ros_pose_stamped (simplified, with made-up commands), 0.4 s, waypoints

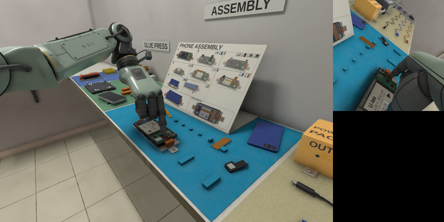R 476 193 57, 0 0 -100, 28 -96 0, 77, tips 20 -9 149, 21 122 149, 8 52 95, -13 49 80. Camera 374 -263 301, 29 86 -43, 94 -34 -4
pose: {position: {x: 0.4761, y: 0.1931, z: 0.0570}, orientation: {x: -0.990, y: -0.142, z: 0.000, w: 0.001}}
gripper: {position: 0.0775}
thumb: {thumb_x: 0.0197, thumb_y: -0.0091, thumb_z: 0.1487}
index: {index_x: 0.0206, index_y: 0.1224, index_z: 0.1494}
middle: {middle_x: 0.0076, middle_y: 0.0524, middle_z: 0.0947}
ring: {ring_x: -0.0131, ring_y: 0.0485, ring_z: 0.0797}

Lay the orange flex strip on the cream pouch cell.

pose: {position: {x: 0.4763, y: 0.1932, z: 0.0565}, orientation: {x: -0.990, y: -0.143, z: 0.000, w: 0.001}}
gripper: {position: 0.0829}
thumb: {thumb_x: 0.0201, thumb_y: -0.0126, thumb_z: 0.1475}
index: {index_x: 0.0199, index_y: 0.1255, index_z: 0.1478}
middle: {middle_x: 0.0074, middle_y: 0.0517, middle_z: 0.0899}
ring: {ring_x: -0.0131, ring_y: 0.0485, ring_z: 0.0798}
